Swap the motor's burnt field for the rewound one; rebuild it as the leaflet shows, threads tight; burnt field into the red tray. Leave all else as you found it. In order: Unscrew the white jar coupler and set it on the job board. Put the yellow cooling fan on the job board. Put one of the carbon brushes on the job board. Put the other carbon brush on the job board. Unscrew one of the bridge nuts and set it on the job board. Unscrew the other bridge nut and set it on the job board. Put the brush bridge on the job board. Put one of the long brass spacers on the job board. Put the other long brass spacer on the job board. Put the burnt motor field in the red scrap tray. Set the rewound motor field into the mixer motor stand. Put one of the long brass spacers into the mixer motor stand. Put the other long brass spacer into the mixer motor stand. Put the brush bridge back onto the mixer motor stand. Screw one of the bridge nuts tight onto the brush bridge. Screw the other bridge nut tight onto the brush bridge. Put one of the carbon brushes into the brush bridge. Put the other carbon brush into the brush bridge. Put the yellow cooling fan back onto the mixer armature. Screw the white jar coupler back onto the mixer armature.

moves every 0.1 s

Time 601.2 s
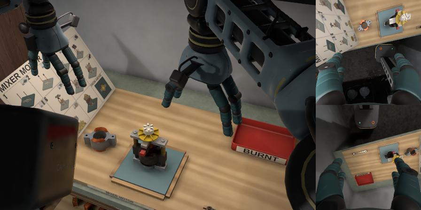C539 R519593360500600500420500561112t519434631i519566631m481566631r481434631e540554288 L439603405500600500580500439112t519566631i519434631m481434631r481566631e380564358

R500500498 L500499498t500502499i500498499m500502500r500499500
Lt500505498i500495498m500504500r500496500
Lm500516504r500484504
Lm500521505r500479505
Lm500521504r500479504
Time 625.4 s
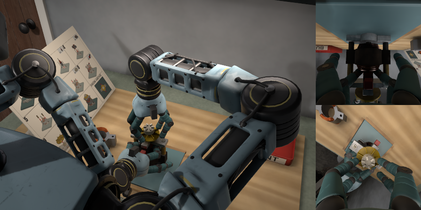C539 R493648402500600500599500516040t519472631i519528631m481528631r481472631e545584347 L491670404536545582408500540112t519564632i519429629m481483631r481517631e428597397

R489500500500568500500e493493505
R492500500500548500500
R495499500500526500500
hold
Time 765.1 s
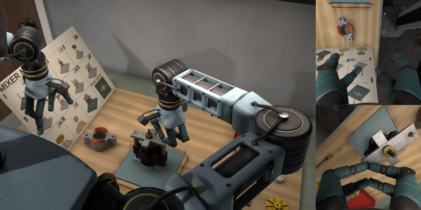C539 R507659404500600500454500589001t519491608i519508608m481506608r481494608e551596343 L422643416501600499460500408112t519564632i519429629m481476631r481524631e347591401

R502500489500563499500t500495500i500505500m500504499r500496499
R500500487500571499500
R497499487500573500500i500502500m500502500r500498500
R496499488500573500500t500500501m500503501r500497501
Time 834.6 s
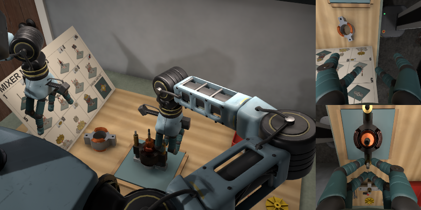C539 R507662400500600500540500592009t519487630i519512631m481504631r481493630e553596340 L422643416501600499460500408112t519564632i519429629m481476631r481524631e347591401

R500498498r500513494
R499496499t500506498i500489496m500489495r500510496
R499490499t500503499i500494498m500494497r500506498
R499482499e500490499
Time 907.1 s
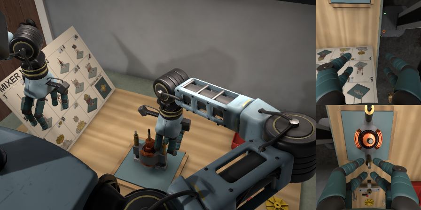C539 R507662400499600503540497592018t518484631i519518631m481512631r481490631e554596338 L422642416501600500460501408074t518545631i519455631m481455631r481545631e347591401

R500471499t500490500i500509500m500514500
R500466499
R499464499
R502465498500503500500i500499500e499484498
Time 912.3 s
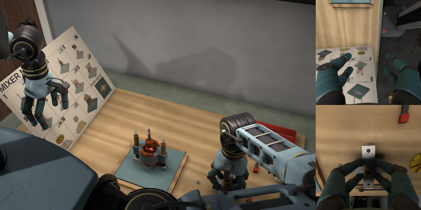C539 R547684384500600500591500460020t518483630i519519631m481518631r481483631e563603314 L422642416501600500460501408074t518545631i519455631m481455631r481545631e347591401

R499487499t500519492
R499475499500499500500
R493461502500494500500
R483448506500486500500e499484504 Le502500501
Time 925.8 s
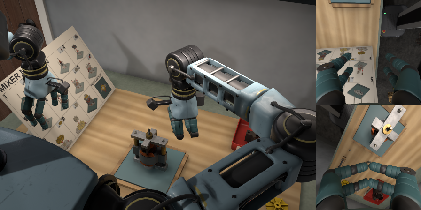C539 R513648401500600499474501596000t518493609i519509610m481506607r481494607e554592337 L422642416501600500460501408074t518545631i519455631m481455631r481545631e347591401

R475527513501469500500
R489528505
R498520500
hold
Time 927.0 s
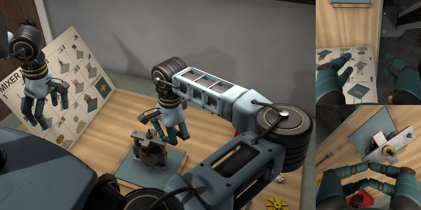C539 R507658405500600500449500586000t518492609i519509609m481506607r481494607e551595343 L422642415501600500460501408074t518545631i519455631m481455631r481545631e347591401

R502503492500546500500
R501503489500563500500
R499502488500570500500e503498495
R497502488500573500500e503496495
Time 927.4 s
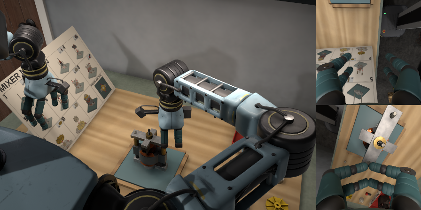C539 R507658402500600500507500600000t518492609i519509609m481506607r481494607e552596341 L422642415501600500460501408074t518545631i519455631m481455631r481545631e347591401

R495502489500574500500
R493502490500574500500
R491502491500574500500
R489502494499574500500
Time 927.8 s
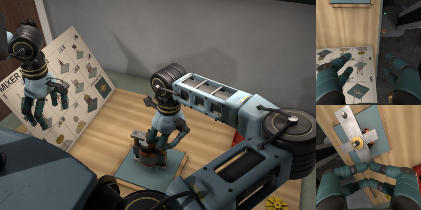C539 R505659398500600501580500560000t518492609i519509609m481506607r481494607e553595339 L422642415501600500460501408074t518545631i519455631m481455631r481545631e347591401

R489502496499570500500
R492502497499550500500
hold
R498502499
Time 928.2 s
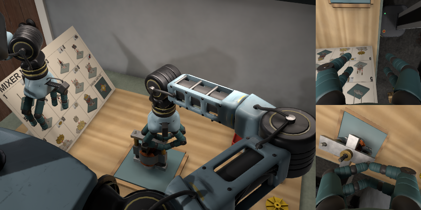C539 R502659398500600500600500502000t518492609i519509609m481506607r481494607e553595340 L422642415501600500460501408074t518545631i519455631m481455631r481545631e347591401

hold
hold
hold
Rt500503498i500496497m500497498r500503498
R501502499499496500500t500499500i500499500m500499500r500499500e499496501
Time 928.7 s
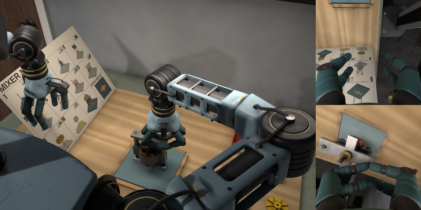C539 R502659398500600500600500500000t518492608i519509608m481506608r481494607e553595340 L422642415501600500460501408074t518545631i519455631m481455631r481545631e347591401

R504502500500477500500t500498500i500502500m500502500r500498500
R507502501500454500500t500495501i500505501m500504500r500496500
R509501503500438499500t500496501i500505501
R510501504500430499500
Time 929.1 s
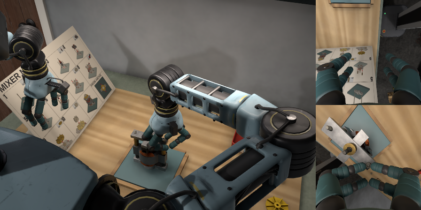C539 R505659398500600500587500549009t518488609i519513609m481509608r481490608e553595340 L422642416501600500460501408074t518545631i519455631m481455631r481545631e347591401

R509499506500428500500t500499500i500502500
R507499508500427500500i500499500m500501500
R504499509500427500500i500499500e496500506
R502500510500427500500m500502500r500498500e494499509
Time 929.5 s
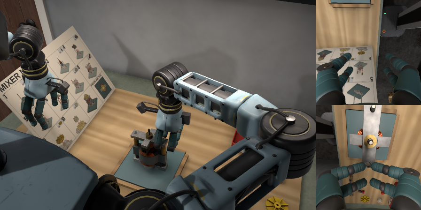C539 R507659401500600500521500598009t518487609i519513609m481510608r481490608e553596340 L422642416501600500460501408074t518545631i519455631m481455631r481545631e347591401

R500500511500427500500m500502501r500498501e493499510
R498500510500431500500m500502501r500498501
R498500506501450500500m500502501
R499499503501473500500
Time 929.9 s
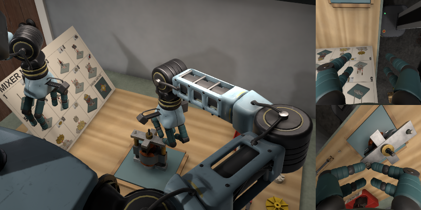C539 R506659405500600500452500588009t518487609i519513609m481512609r481488608e551596343 L422642416501600500460501408074t518545631i519455631m481455631r481545631e347591401

hold
hold
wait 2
Rt500505500i500495500m500495500r500504500
hold
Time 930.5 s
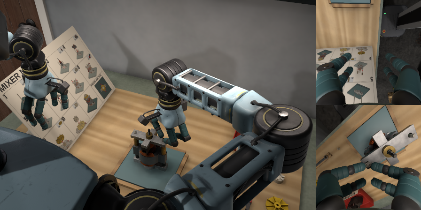C539 R506659405500600500448500585008t518488609i519512609m481512609r481488608e551596343 L422642416501600500460501408074t518545631i519455631m481455631r481545631e347591401

Rt500503500i500495500m500495500r500504500
Rt500498500i500501500m500495500r500504501
R499501499i500501500m500495500r500504501
Rt500502499i500498499m500499499r500501499
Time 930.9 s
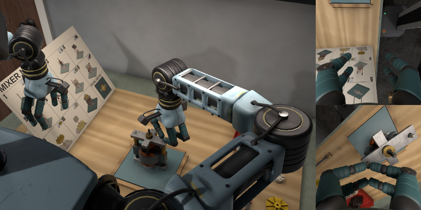C539 R506659405500600500448500585005t518489609i519510609m481506609r481493609e551596343 L422642416501600500460501408074t518545631i519455631m481455631r481545631e347591401

Rt500505498i500495498m500497497r500502497
hold
R501500497500512500500t500503499
R502501494500535500500i500496498r500503498
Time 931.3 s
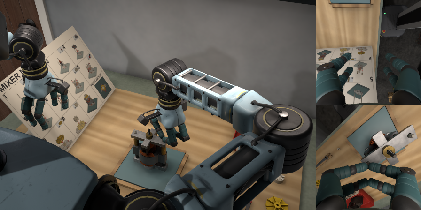C539 R506659405500600500451500587001t518491608i519508608m481506608r481493608e551596343 L422642415501600500460501408074t518545631i519455631m481455631r481545631e347591401

R502501490500555500500t500503499m500497498
R501501488500567500500t500504498i500495497m500496497r500504497
R499501487500571500500e503497495
R496501487499573500500t500504497i500494496m500495496r500505496
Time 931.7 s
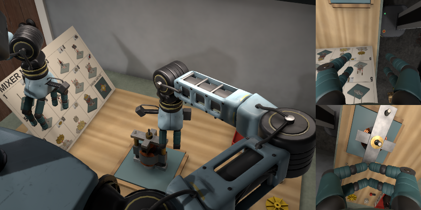C539 R507659402500600500517500599001t518491609i519508608m481505608r481493608e553596340 L422642415501600500460501408074t518545631i519455631m481455631r481545631e347591401

R494501488499573500500
R492501490499573500500t500505497i500492495m500494496r500506496
R490501492500573499500
R489501494500573499500t500506496i500491494m500493495r500507495
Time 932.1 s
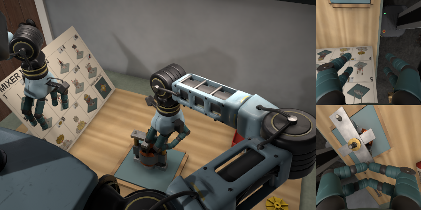C539 R505659398500600500585500553000t518491608i519508608m481505607r481494607e553595340 L422642415501600500460501408074t518545631i519455631m481455631r481545631e347591401

R490501496500560500500e497496504
R493501497500538500500i500490493m500493494r500508494e497496504
Re498499503
R498501498499506500500
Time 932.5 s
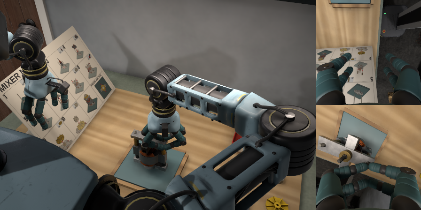C539 R503659398500600500600500502000t519492608i519508608m481505607r481494607e553594340 L422642416501600500460501408074t518545631i519455631m481455631r481545631e347591401

hold
hold
Rt500505497i500492495m500494496r500506496
R500501499500495500500t500502499i500497499m500498499r500502499
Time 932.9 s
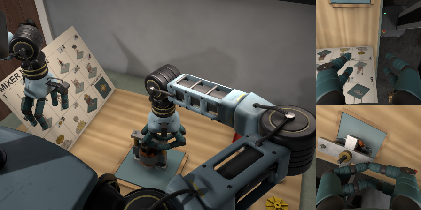C539 R502659398500600500600500501000t519492608i519508608m481505607r481494607e553594340 L422642416501600500460501408074t518545631i519455631m481455631r481545631e347591401

R503501499500476500500t500499500i500501500m500501500r500499500
R506501501500454500500t500496500i500503500m500503500r500497500
R509501503500438500500i500504500m500504499r500496499
R509501505500430500500
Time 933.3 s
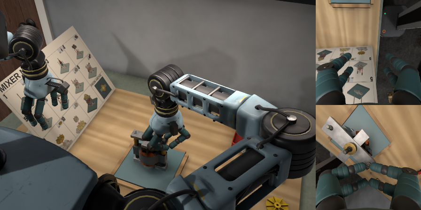C539 R505659398500600500586500550007t519488608i519511608m481508607r481491607e553595340 L422642415501600500460501408074t518545631i519455631m481455631r481545631e347591401

R508500506500428500500i500503501e499499501
R507500508500428500500
R504499509500428500500i500501500
R502499510500428499500m500502501r500499501
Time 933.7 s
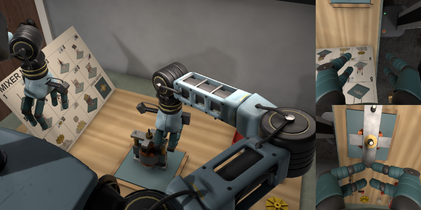C539 R507659401500600500520500598009t519488608i519513608m481510607r481489607e553595340 L422642416501600500460501408074t518545631i519455631m481455631r481545631e347591401

R500499510500427500500m500503501
R499500510500431500500i500500501m500503502r500498502
R498500506500451500500
R499499503501473500500
